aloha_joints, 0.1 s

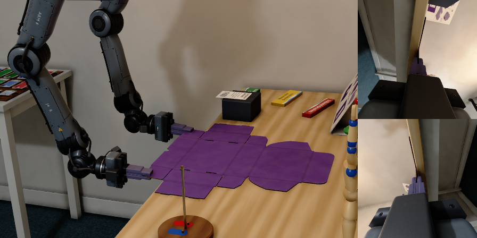R joints -37 -1 -15 57 20 65 98, 162 -160 5, 100 7 -7, -7 0 -100, 2. L joints -37 0 -9 59 4 65 89, 167 184 5, 99 -10 -6, 6 0 100, 2. Torso joints 689. Base. Camera 809 -1534 730, -34 87 -35, 94 35 -5
[-0.654, 0.002, -0.152, 1.025, 0.072, 1.135, 1.554, 0.02, -0.639, -0.024, -0.270, 0.988, 0.344, 1.136, 1.718, 0.02, 0.689, 0.000, 0.000, 0.000]

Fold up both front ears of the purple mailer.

[-0.826, 0.041, -0.178, 1.362, 0.092, 0.754, 1.578, 0.00, -0.767, 0.114, -0.450, 1.301, 0.516, 0.733, 1.812, 0.00, 0.689, 0.000, 0.000, 0.000]
